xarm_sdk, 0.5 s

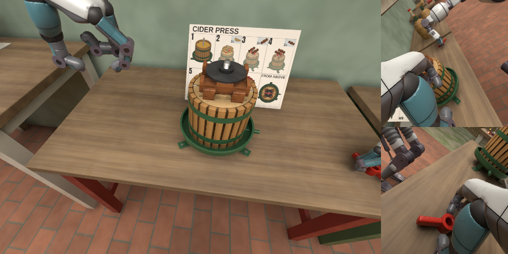R 457 -599 5, 0 1 -100, 5 100 1, 30, tips 24 23 134, 24 93 136, 9 54 93. L 550 145 335, 0 0 -100, 10 100 0, 30, tips 24 -23 134, 24 -93 136, 9 -55 93. Base. Camera 255 -5 504, 64 -4 -76, -7 -100 0
right.set_servo_cartesian([457.5, -598.9, 5.4, 179.4, -0.1, 177.2])
right.set_gripper_position(212)
right.move_thumb(23.8, 23.2, 134.1)
right.move_index(24.4, 92.9, 135.8)
right.move_middle(8.8, 53.9, 93.1)
left.set_servo_cartesian([549.8, 145.4, 334.6, 179.8, 0.0, 174.5])
left.set_gripper_position(216)
left.move_thumb(24.2, -23.3, 133.9)
left.move_index(24.3, -93.1, 135.7)
left.move_middle(8.6, -54.7, 92.9)
base.move(0.0, 0.0, 0.0)

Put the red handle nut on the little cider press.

right.set_servo_cartesian([457.4, -598.9, 4.9, 179.4, -0.1, 177.2])
right.set_gripper_position(154)
right.move_thumb(23.8, 28.2, 133.0)
right.move_index(24.5, 86.5, 134.9)
right.move_middle(8.8, 53.9, 92.3)
left.set_servo_cartesian([549.9, 145.5, 334.4, 179.8, 0.0, 174.5])
left.set_gripper_position(213)
left.move_thumb(24.2, -23.2, 133.9)
left.move_index(24.3, -93.2, 135.7)
left.move_middle(8.6, -54.7, 93.1)
